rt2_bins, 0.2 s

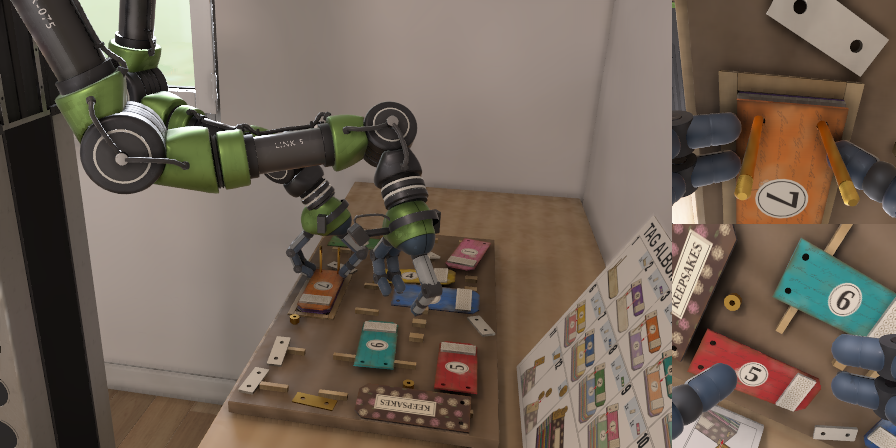R 563 -90 130, 0 0 -100, -59 81 0, 50, tips 0 -34 131, 12 33 132, -12 33 132. L 395 161 33, 2 0 -100, 100 1 2, 45, tips 0 32 129, 12 -30 130, -12 -30 130. Base. Camera 638 -930 583, -19 91 -37, 98 21 1

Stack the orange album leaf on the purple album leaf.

0 128 128 128 128 128 128 153 128 128 128 128 128 128 128 128 128 128 128 127 128 128 128 195 128 140 133 128 119 131 128 119 131 128 128 128
